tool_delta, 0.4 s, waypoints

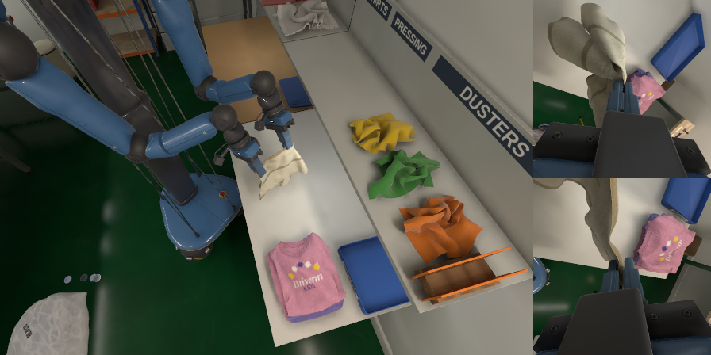R -45 725 457, 41 87 -26, 65 -48 -59, 9. L 51 709 556, 34 87 -35, 66 -49 -57, 2. Base. Camera 1002, -3 86 51, 100 3 0

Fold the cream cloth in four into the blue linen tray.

R485527513498501492496 L490513507498502491498 B500500500
